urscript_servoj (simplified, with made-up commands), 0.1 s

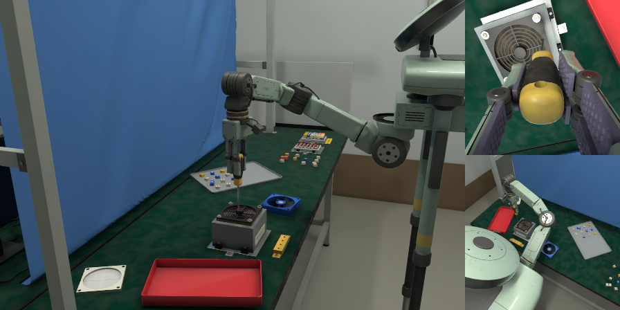R joints 8 114 -79 82 -67 104 -83, 653 323 277, 0 0 -100, 32 95 0, 30. Torso joints 605. Base. Camera 257 1463 712, 32 -89 -31, -94 -33 -2
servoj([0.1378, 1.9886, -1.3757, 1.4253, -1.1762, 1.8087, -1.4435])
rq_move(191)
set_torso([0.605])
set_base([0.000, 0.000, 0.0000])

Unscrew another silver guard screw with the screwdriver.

servoj([0.1366, 2.0257, -1.4293, 1.3894, -1.1396, 1.7732, -1.0183])
rq_move(210)
set_base([0.000, 0.000, -0.0001])
